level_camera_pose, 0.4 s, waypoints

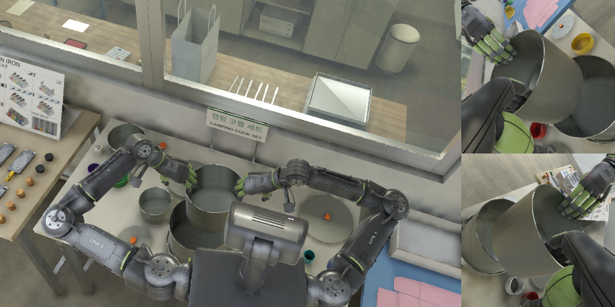R 179 1119 699, 2 98 19, -100 1 6, 61, tips 15 9 124, 21 86 125, 4 85 125, -12 86 122, -29 89 109. L -69 1124 733, 4 98 18, -98 0 21, 61, tips 15 -9 125, 20 -85 125, 4 -85 125, -13 -85 122, -29 -88 109. Base. Camera 1441, 7 78 62, 100 -9 0
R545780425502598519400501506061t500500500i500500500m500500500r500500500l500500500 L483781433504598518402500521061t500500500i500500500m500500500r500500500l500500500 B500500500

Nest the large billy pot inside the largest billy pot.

R536785416502598519400500508046i500491500m500495500r500495500l498484502 L471786426504598518402501519046i501508500m500504500r501506500l499513501
